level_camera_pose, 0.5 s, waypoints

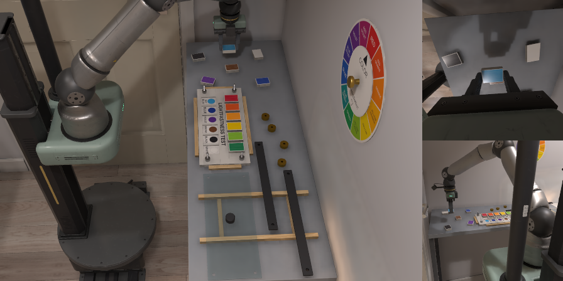R 64 1028 1352, 1 100 0, 100 0 7, 47. Base. Camera 1103, 0 75 66, 100 0 0
R516757588501600500600500507047 B500500500

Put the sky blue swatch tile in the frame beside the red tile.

R500756540500600499600500505037
